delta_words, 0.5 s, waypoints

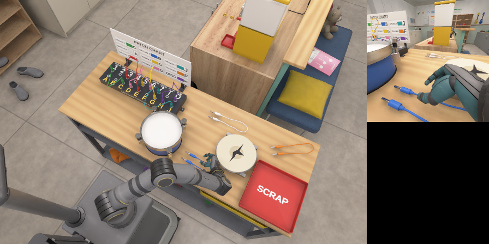R 100 1213 401, -61 71 36, 51 0 86, 13, tips 13 21 104, 13 57 105, 5 37 62. Base. Camera 1259, 0 89 45, 100 0 0

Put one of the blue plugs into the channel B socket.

R left 42 down 23 away 25 close 1t500499500i500500500 B500500500
